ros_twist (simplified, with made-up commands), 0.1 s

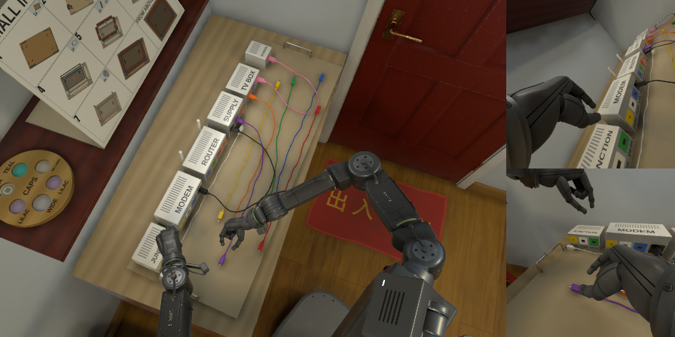R 517 38 86, -23 67 -71, 95 32 0, 13, tips 13 22 104, 13 58 105, 5 37 62, -8 33 56, -18 33 50. L 647 136 171, 40 -25 -88, -75 46 -47, 3, tips 13 -28 105, 13 -51 106, 5 -36 62, -8 -34 56, -18 -33 50. Base. Camera 274 257 1397, 25 -33 -91, -76 -65 3

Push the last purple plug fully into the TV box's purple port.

right_twist: {linear: {x: -0.003, y: 0.030, z: -0.059}, angular: {x: 0.00, y: 0.01, z: -0.09}}
right_gripper: {position: 0.013}
right_thumb: {thumb_x: 0.000, thumb_y: 0.000, thumb_z: 0.000}
right_index: {index_x: 0.000, index_y: 0.000, index_z: 0.000}
right_middle: {middle_x: 0.000, middle_y: 0.000, middle_z: 0.000}
right_ring: {ring_x: 0.000, ring_y: 0.000, ring_z: 0.000}
right_little: {little_x: 0.000, little_y: 0.000, little_z: 0.000}
left_twist: {linear: {x: 0.000, y: 0.000, z: 0.000}, angular: {x: 0.00, y: 0.00, z: 0.00}}
left_gripper: {position: 0.004}
left_thumb: {thumb_x: 0.000, thumb_y: 0.000, thumb_z: 0.000}
left_index: {index_x: 0.000, index_y: 0.000, index_z: 0.000}
left_middle: {middle_x: 0.000, middle_y: 0.000, middle_z: 0.000}
left_ring: {ring_x: 0.000, ring_y: 0.000, ring_z: 0.000}
left_little: {little_x: 0.000, little_y: 0.000, little_z: 0.000}
cmd_vel: {linear: {x: 0.000, y: 0.000}, angular: {z: 0.00}}
